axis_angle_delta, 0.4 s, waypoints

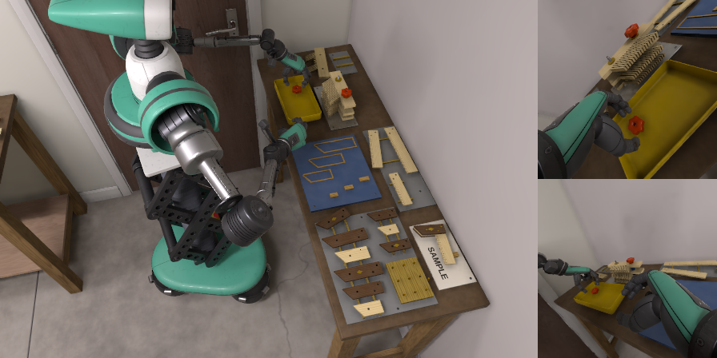R 376 -80 979, 16 82 -54, 98 -7 19, 32, tips 15 23 124, 24 70 126, 6 70 125, -10 41 66, -21 39 59. L 529 187 901, 0 -1 -100, -90 43 0, 49, tips 15 -15 124, 23 -79 126, 7 -79 125, -10 -40 66, -21 -39 60. Base. Camera -41 -978 2033, 20 55 -81, 92 -40 -4

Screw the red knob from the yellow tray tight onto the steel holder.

right position: 0.1 0.0 0.0; gripper: 3.2; thumb: 0.0 0.0 0.0; index: 0.0 0.0 0.0; middle: 0.0 0.0 0.0; ring: 0.0 0.0 0.0; little: 0.0 0.0 0.0
left position: 0.2 -0.1 -2.7; gripper: 4.9; thumb: 0.0 0.0 0.0; index: 0.0 0.0 0.0; middle: 0.0 0.0 0.0; ring: 0.0 0.0 0.1; little: 0.1 0.0 0.0
base: 0.0 0.0 0.0
